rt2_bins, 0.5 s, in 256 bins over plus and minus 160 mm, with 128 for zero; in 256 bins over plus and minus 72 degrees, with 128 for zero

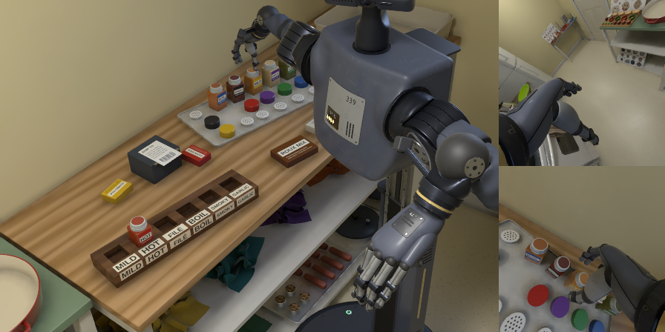R -88 -792 144, 0 1 -100, 20 -98 -1, 69, tips 15 5 125, 24 89 125, 7 89 125, -9 40 66, -21 39 59. L 373 440 463, 0 0 -100, -100 0 0, 96, tips 15 12 123, 21 -106 124, 4 -106 125, -13 -107 122, -28 -104 102. Base. Camera 883 955 1238, -38 -70 -61, -85 52 -6

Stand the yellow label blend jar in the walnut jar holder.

0 101 108 106 128 128 128 71 128 128 128 128 128 128 128 128 128 128 128 128 128 128 128 128 128 128 128 128 128 0 128 128 128 128 128 128 128 128 128 128 128 128 128 128 128 128 128 128
